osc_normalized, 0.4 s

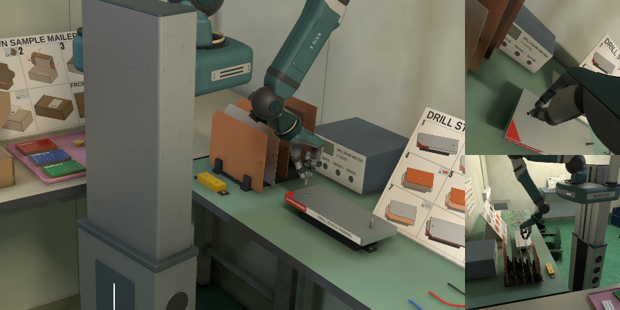R 353 -93 106, 6 -2 -100, 93 -35 7, 0, tips 15 38 124, 16 55 125, 6 44 63. Base. Camera -1028 -1142 849, 67 63 -38, 70 -72 5

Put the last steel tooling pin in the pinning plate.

[0.033, -0.040, -0.065, 0.012, 0.008, -0.027, 0.99, 0.000, 0.000, 0.000, 0.000, 0.000, 0.000, 0.000, 0.000, 0.000, 0.000, 0.000, 0.000]
